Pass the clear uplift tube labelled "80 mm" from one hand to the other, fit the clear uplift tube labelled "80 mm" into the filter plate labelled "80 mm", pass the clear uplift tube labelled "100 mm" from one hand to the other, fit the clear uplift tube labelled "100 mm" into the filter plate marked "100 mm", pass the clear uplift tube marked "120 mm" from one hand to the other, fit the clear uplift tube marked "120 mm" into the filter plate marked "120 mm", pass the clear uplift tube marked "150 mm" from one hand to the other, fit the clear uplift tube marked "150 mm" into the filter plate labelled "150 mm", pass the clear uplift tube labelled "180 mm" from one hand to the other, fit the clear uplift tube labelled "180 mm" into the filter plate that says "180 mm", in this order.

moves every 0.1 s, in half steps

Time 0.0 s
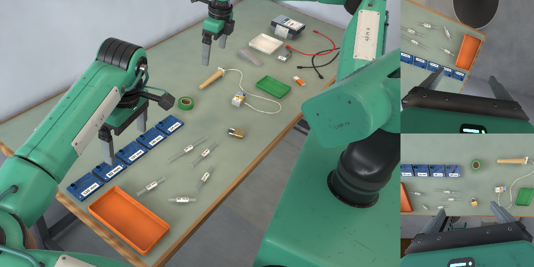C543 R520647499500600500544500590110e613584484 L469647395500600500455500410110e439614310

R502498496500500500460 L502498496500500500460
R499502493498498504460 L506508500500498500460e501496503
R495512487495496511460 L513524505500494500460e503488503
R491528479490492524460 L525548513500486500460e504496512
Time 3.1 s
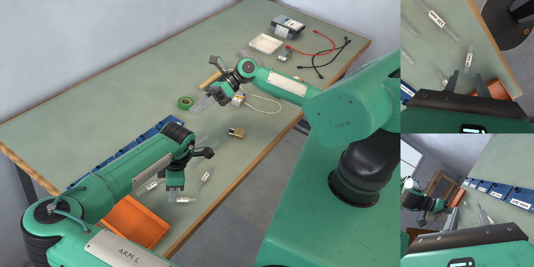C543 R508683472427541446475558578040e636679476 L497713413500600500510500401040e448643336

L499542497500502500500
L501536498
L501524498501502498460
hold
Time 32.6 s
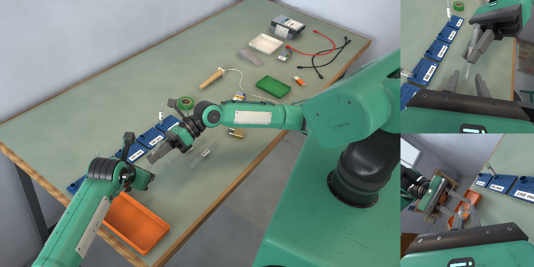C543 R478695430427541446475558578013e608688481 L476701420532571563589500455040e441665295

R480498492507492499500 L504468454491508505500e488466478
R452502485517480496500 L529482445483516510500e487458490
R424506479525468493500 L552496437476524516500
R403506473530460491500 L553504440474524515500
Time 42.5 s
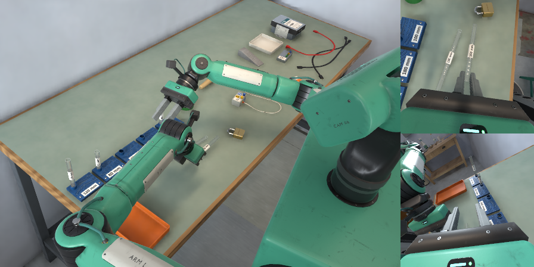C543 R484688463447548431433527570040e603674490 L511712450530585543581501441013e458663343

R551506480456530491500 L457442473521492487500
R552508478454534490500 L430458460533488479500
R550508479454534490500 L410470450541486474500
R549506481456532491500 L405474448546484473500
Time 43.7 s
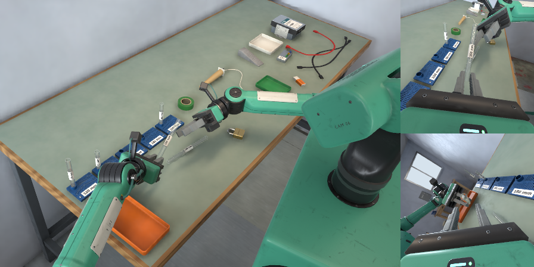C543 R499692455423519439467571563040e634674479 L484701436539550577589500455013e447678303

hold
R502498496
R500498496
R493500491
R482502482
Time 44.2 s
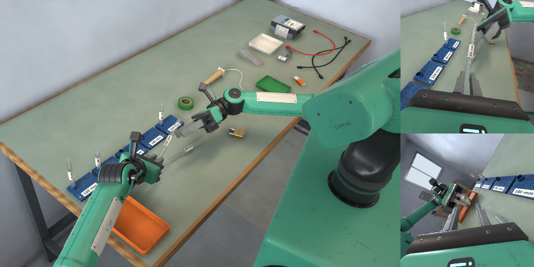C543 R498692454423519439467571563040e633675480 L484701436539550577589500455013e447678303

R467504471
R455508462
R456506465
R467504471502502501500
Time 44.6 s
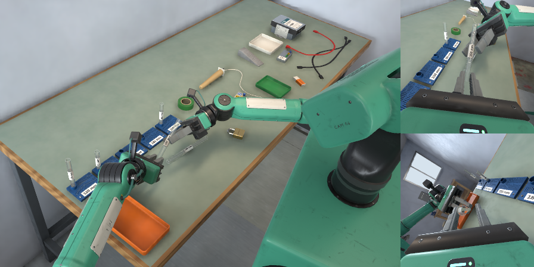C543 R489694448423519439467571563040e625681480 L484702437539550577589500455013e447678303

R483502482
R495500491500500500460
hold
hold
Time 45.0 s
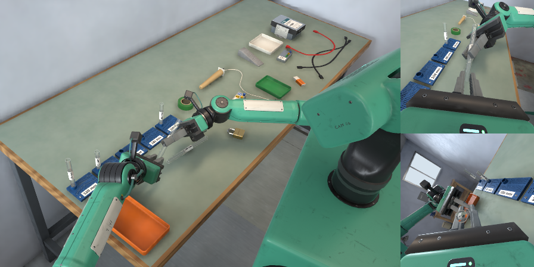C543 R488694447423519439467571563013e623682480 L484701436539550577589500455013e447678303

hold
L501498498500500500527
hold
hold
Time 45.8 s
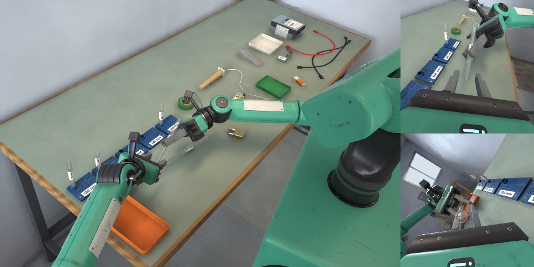C543 R488694447423519439467571563013e623682480 L484701435539550577589500455040e447677301

R496498498504498500500 L482476460498502504500
R487498499509492499500 L482478460493506506500
R471498501519482497500e445492523 L489486469482514512500
R457500504529474493500 L493496480473520519500
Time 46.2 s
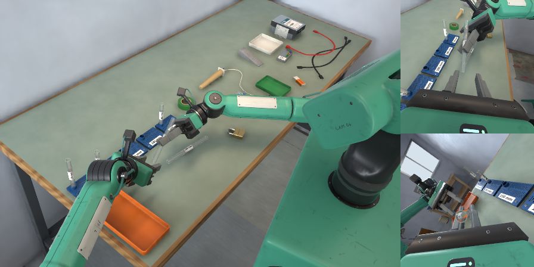C543 R483694447429526435462565566013e617682483 L480697427540559570586502449040e444672297

R446502510538466492500 L494500484466526525500
R442502510542462492500 L493500480461530527500
R440500510543462490500 L493498480463528526500
R441500512543464490500 L494498482469522522500
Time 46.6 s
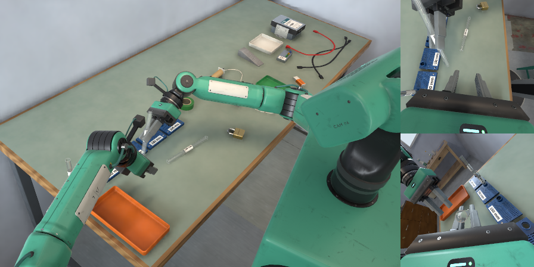C543 R472695450448548429449550571013e593680487 L479697425539580546575502433040e441658308

R441500512545462491500 L497498486481514514500
R440500514545462491500 L499498491491508507500
R440502514542462492500
R444504516542464492500
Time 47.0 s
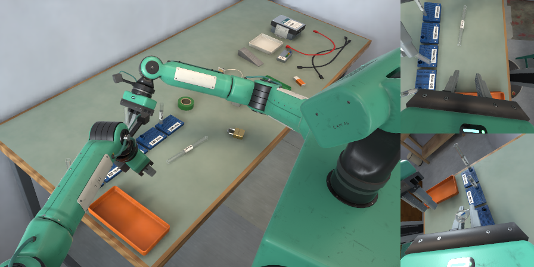C543 R457696454475575438430530565013e566674486 L478697423536586535570500428040e441653313

R453508513535470493500
R468510510526478495500
R483510504513488499500
R496506500506496500500
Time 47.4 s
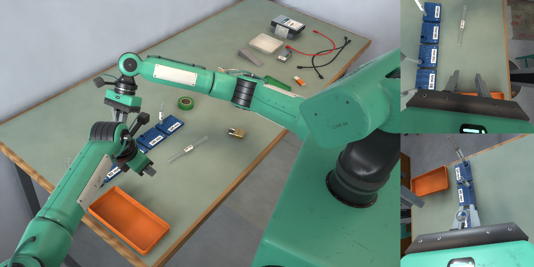C543 R451699457485584448423523559013e551669483 L478697423536586535570500428040e441653313

R501504498
hold
hold
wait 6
R503498499
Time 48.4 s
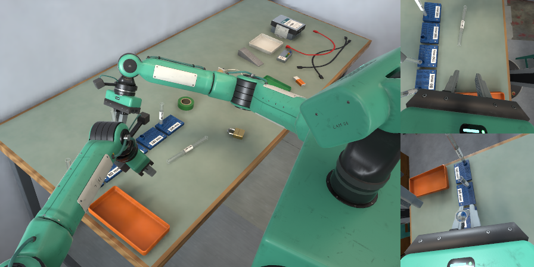C543 R451699457485585449423522559013e551669483 L478697423536586535570500428040e441653313

hold
hold
hold
R502506501
R501512503
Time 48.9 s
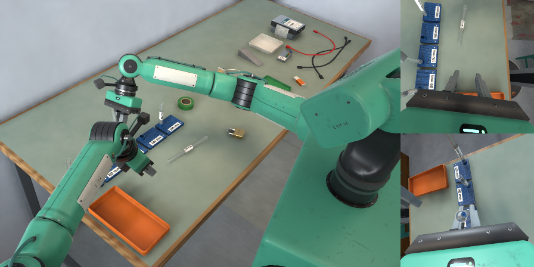C543 R451700457485585449423522559013e551669483 L478697423536586535570500428040e441653313

R499512502
R497508501501500498500
R497506501
R495504502
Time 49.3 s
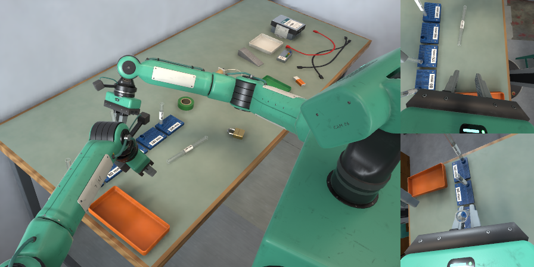C543 R451702458486584448423524559013e550669482 L478697423536586535570500428040e441653313

R495504502503500503500
R497504501504500506500
R503500499507500509500
R503500497510502513500
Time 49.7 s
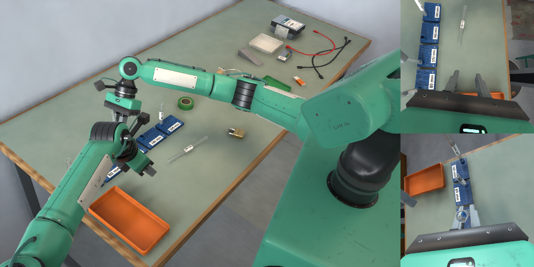C543 R451702458483585450422519560013e551670483 L478697423536586535570500428040e441653313

R506502496512502514500
R506504496512500514500e521498511
R507508494510500513500
R509512495511500511500
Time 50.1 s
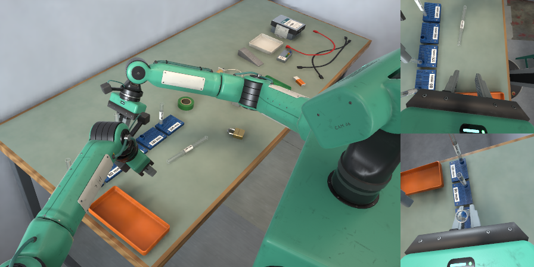C543 R452702457474586456421508561013e557670485 L478697423536586535570500428040e441653313

R509518495509500510500
R507524494508500508500
R507524494508500508500
R506524496507500505500
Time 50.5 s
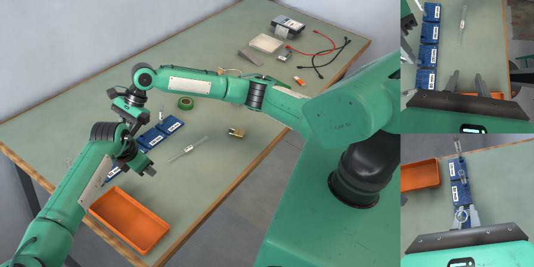C543 R453704456468586461421498561013e561672486 L478697423536586535570500428040e441653313

R503516497503500499500
R501516498500500496500
hold
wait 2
R503508499
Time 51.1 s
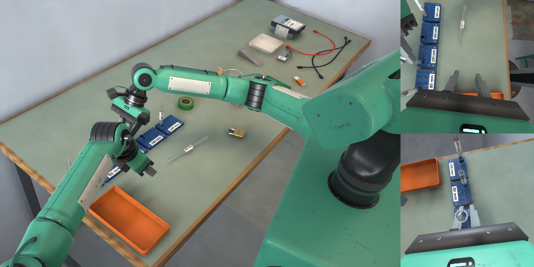C543 R453704456469586461421499561013e561672486 L478697423536586535570500428040e441653313

R503500499501500498527
hold
R503500499501500498500
R502496496
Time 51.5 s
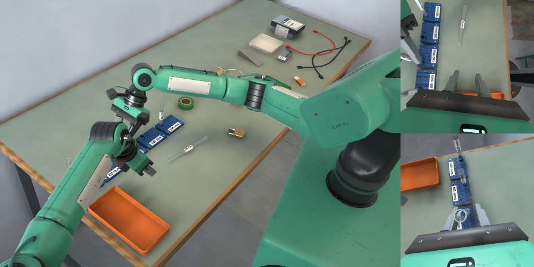C543 R453705456470587461421500561040e561672486 L478697423536586535570500428040e441653313

R502492496 L503498499
R506482502 L506502507
R512466512 L511506520
R524444521497500501500 L521510539
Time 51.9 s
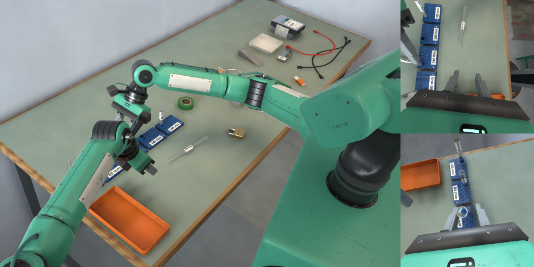C543 R454701458470587461421500561040e562670487 L479698425536586535570500428040e441653315

R539430527490502502500 L531516556
R560438523477504508500 L535518567
R582456517464506513500 L536518569
R599468511454510518500 L537520572499500502500
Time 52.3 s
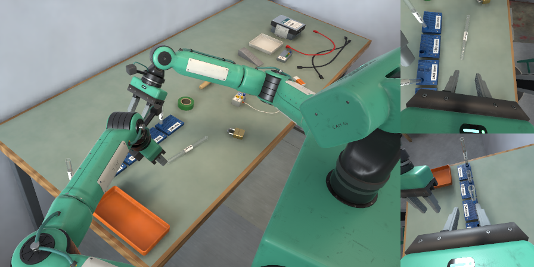C543 R466689463464578449423505563040e577668491 L486702439536586535570500428040e447655329

R608468510449512520500e647500511 L536520569
R611468509447510519500 L530520558
R608470510449510520500 L523520544
R598474510454510518500 L515518528
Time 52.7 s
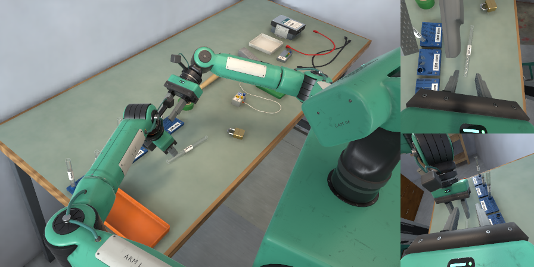C543 R489683465449549429426517565040e609666492 L492707453536587534569499428040e455657342

R582476510460508514500 L508516512
R552482506473504508500 L502510501
R523492503487502505500 L499504497
R507496499
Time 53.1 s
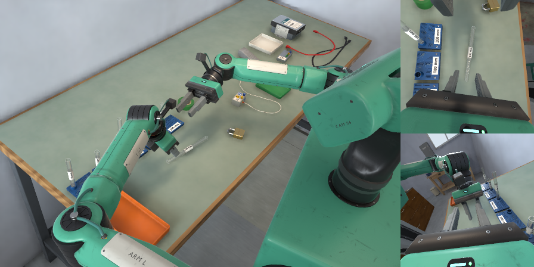C543 R501679466443530423427525564040e623660490 L494710454536587534569500428040e457658344

hold
R503498497
hold
L501498498
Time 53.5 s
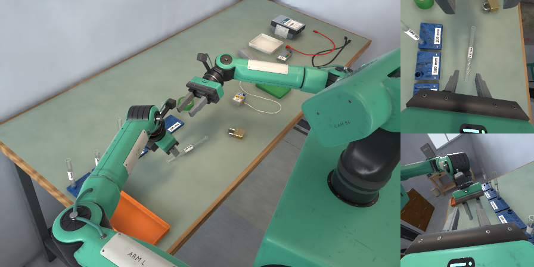C543 R501679466443529423427525564040e624660490 L493710455536587534569500428040e457658344

hold
hold
R502500496
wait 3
L502508496
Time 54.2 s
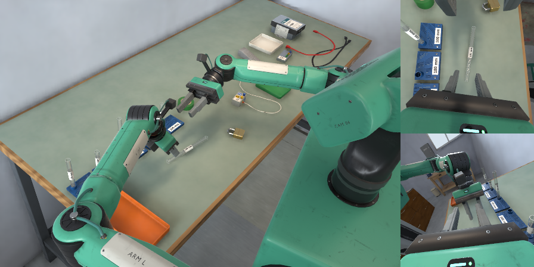C543 R501679466443529423427525563040e624660490 L493710455536587534570500428040e457658344

L502518494500498500500
L503532493
L501542492502498501500
L501538492
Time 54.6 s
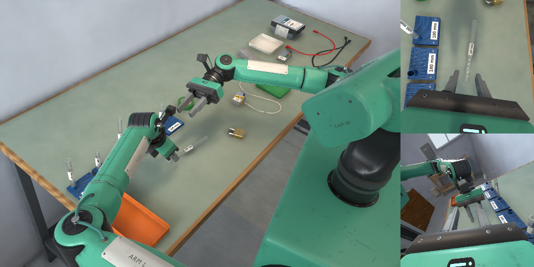C543 R501679466443529423427525564040e624660490 L494717454535587535570500429040e458662343

L502524494501498498460
L502510496
hold
hold
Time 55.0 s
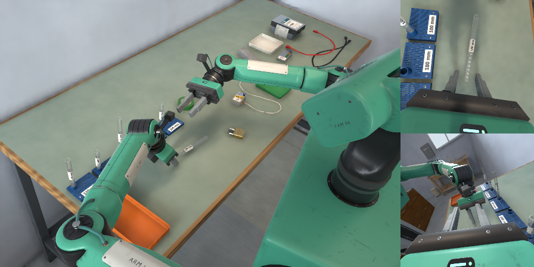C543 R501679466443529423427525564040e624660490 L494720453536586536571500430040e458664343

hold
L502498496
hold
hold
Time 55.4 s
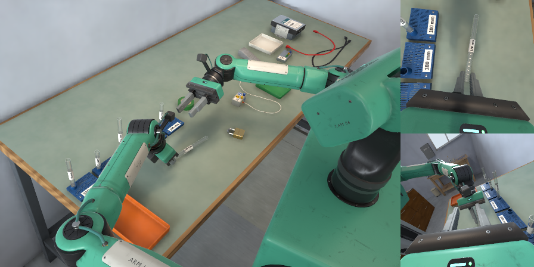C543 R501679466443529423427525564040e624660490 L494720453536586536571500430013e458664342

L501496498
L501484498
R501500498 L501470498502500501500
R503502499 L500450496504498500500
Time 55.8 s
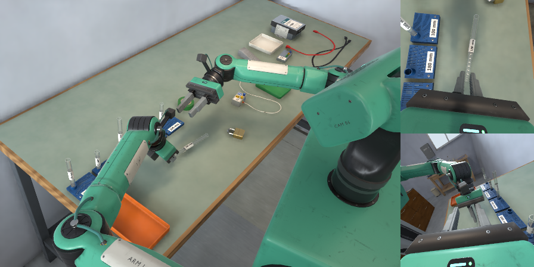C543 R501680467443529423427525563040e624660490 L494716453535586536571500430013e457662342

R504504500 L499438493509496495500
R506506500499502502500 L498446488520490484500
R506506500 L495462485531486476500
R504506500 L493476480540482471500
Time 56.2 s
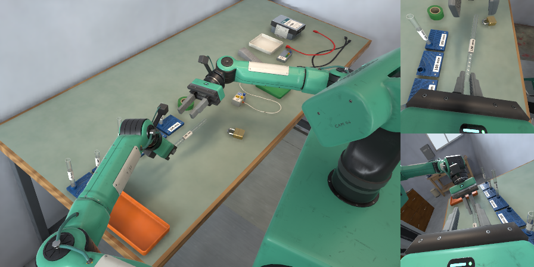C543 R502681467442528423427525564040e625660490 L493707452540577550576502435013e452664333

R503506499 L491482479543480470500
R504506500e497500501 L489484478545480469500
R506506500 L489484478545480469500
R504506500 L491484479540482471500
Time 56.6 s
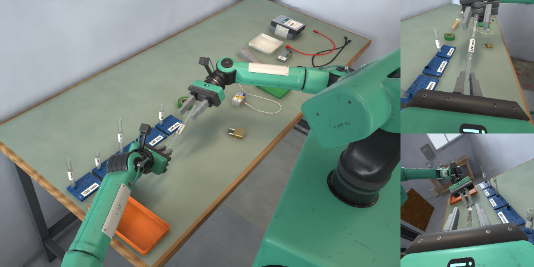C543 R503683468442528423427525564040e625659490 L490703448545547576585503448013e452682314

R502506496 L491486481534484475500
R497504492 L495492487524488484500
R493504486 L497496492515494491500
R494502489
